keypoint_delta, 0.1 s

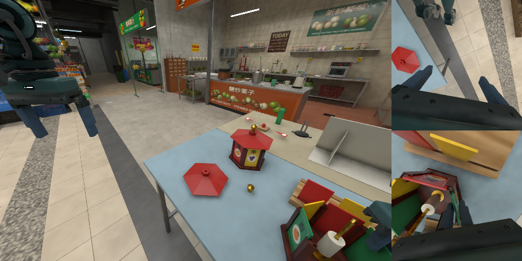R 443 395 139, -1 100 -1, 94 0 -34, 16. L -311 154 274, 0 100 -1, -100 0 -5, 110. Base. Camera 527, 0 48 88, 100 0 0

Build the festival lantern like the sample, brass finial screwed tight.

R501485502 L500500500 B500500500
